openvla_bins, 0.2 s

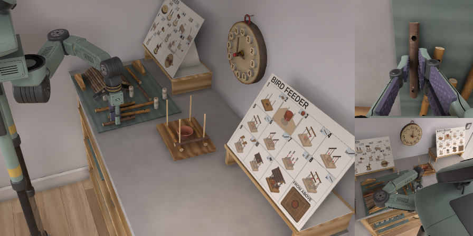R -255 4 1661, -1 82 57, -42 -52 74, 14. Base. Camera 982, 1 -82 -57

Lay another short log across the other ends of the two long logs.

128 128 128 128 128 128 18 128 128 128
